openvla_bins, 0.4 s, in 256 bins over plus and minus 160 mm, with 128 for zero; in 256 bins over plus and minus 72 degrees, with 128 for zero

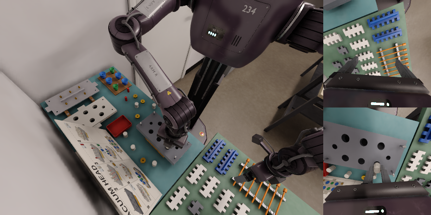R 32 163 654, -10 55 83, 89 43 -18, 20. L 331 245 548, -10 55 83, 92 -27 29, 110. Base. Camera 740, 9 -55 -83

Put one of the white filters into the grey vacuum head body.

128 129 129 128 128 128 0 128 128 128 128 128 128 255 128 128 128
